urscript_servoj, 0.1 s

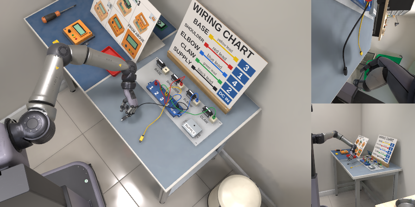R joints 98 26 -59 88 22 -75 62, 129 -472 58, -24 66 -71, -94 -34 0, 14, tips 13 21 104, 13 58 105, 6 37 62, -9 34 55. Torso joints 811. Base. Camera -394 -377 1286, 38 -18 -91, -38 -93 2
servoj([1.7048, 0.4515, -1.0310, 1.5318, 0.3855, -1.3043, 1.0838])
rq_move(212)
set_thumb([0.013, 0.021, 0.104])
set_index([0.013, 0.058, 0.105])
set_middle([0.006, 0.037, 0.062])
set_ring([-0.009, 0.034, 0.055])
set_torso([0.811])
set_base([0.000, 0.000, 0.0000])

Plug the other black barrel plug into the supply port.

servoj([1.6671, 0.4708, -0.9904, 1.5016, 0.3968, -1.2936, 1.1014])
set_index([0.012, 0.057, 0.105])
set_base([0.000, 0.000, 0.0003])
